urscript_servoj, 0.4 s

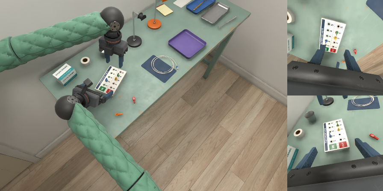R joints 31 -11 -86 86 161 78 71, 520 460 861, 74 29 -60, 37 -93 0, 110. L joints 18 54 -23 104 62 -103 48, 642 485 923, -15 -4 -99, 37 -93 -1, 55. Torso joints 853. Camera 359 31 1568, 35 33 -88, 71 -71 2
servoj([0.5469, -0.1875, -1.5092, 1.5032, 2.8083, 1.3635, 1.2423]) # right
rq_move(1) # right
servoj([0.3056, 0.9461, -0.4043, 1.8230, 1.0827, -1.7942, 0.8339]) # left
rq_move(128) # left
set_torso([0.853])

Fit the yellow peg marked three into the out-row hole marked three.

servoj([0.5199, -0.1819, -1.4873, 1.5688, 2.7836, 1.4059, 1.2013]) # right
servoj([0.3097, 0.9480, -0.4021, 1.8259, 1.0808, -1.7940, 0.8341]) # left
